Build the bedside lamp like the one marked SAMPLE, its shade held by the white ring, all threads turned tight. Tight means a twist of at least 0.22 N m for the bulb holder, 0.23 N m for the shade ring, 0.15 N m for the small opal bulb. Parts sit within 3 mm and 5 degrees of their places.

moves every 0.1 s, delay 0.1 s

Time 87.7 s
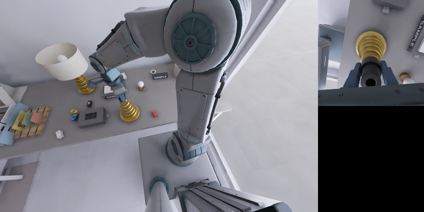C559 R450620333500600500445500583051e518520293 E488559

R501502500
hold
R500499499500487500500
R499497500500464500500
R500497500499447500500
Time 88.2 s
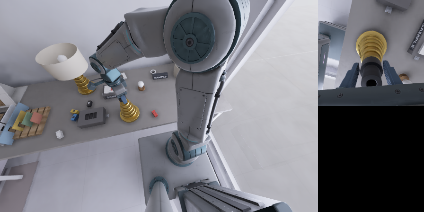C559 R450620332500600500435500576051e517520294 E488559

R500498500499440500500e505500506
R500499501499439500500
R500500501500440500500
R500500500500440500500
R500500499500439500500
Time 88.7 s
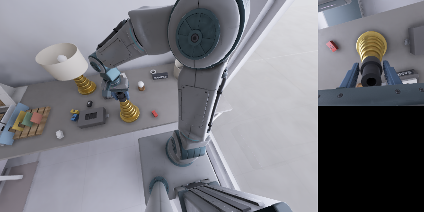C559 R450619333500600500402500482051e519520296 E488559

R501500500499439500500
R500500500499440500500e506502510
R500500500499440500500
R500500500500440500500
R500500500500439500500e508503513
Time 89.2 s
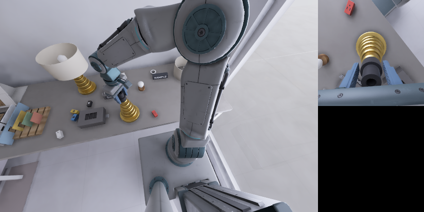C559 R450619332500600500469500405051e522521300 E488559

R501500500500439500500
R501500501500440500500
R500500500500440500500e513508524
R500500499500440500500
R501500501499440500500
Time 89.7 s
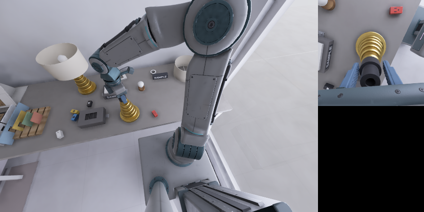C559 R451619332500600501576500435051e528524311 E488559

R500500500499440500500
R499500500500440500500
R500500500500440500500
R501500500500439500500
R500500500500439500500
